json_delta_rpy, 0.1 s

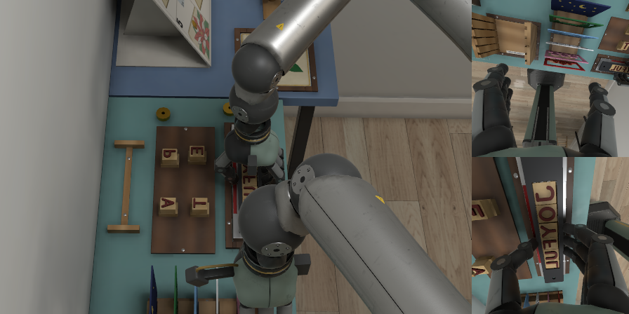R 449 -358 34, -4 0 -100, -100 8 4, 38, tips 0 -28 145, 23 27 147, 0 27 147, -23 27 146. L 485 -28 251, 0 0 -100, 0 -100 0, 126, tips 0 76 145, 23 -74 147, 0 -74 147, -23 -74 147. Base. Camera 597 361 1214, -9 -54 -84, -99 9 5

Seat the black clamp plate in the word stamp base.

{"right": {"position": {"x": 0.4, "y": 0.0, "z": -1.2}, "grip": 0.18}}
